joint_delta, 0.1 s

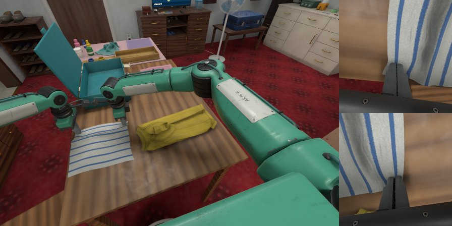R joints 88 5 -105 68 93 -75 -25, 654 49 13, 1 0 -100, 100 -2 1, 2. L joints 90 40 -107 84 92 -73 -48, 663 263 13, 0 0 -100, -100 3 0, 0. Torso joints 557. Base. Head -18 46. Camera 132 -23 569, 66 -21 -72, -31 -95 0

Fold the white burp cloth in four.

R498500499499499501500501 L501498499499501495500505 B500500500
